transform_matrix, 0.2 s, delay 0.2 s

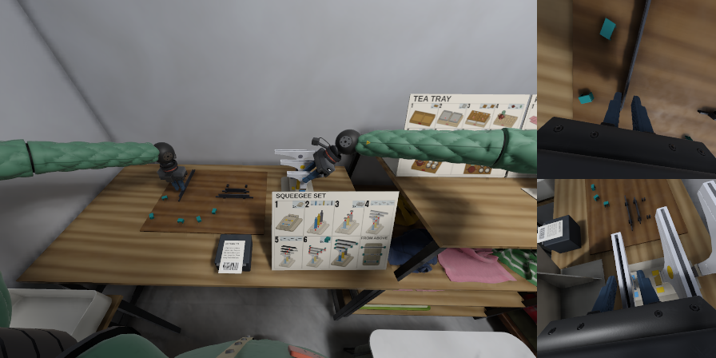R 712 -83 200, -5 61 -79, 100 9 0, 36. L 719 516 59, 0 0 -100, 8 -100 0, 19. Base. Camera 146 11 699, 73 8 -68, 11 -99 0
right matrix: -0.067 0.996 -0.053 0.712 0.785 0.086 0.614 -0.083 0.616 -0.001 -0.788 0.200; gripper: 0.036
left matrix: 0.997 0.075 0.001 0.719 0.075 -0.997 -0.002 0.516 0.001 0.002 -1.000 0.059; gripper: 0.019
base: 0.000 0.000 0.000

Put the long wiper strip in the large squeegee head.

right matrix: -0.067 0.996 -0.054 0.714 0.785 0.086 0.614 -0.114 0.616 -0.001 -0.788 0.239
left matrix: 0.997 0.075 0.002 0.719 0.075 -0.997 -0.001 0.518 0.002 0.002 -1.000 0.038
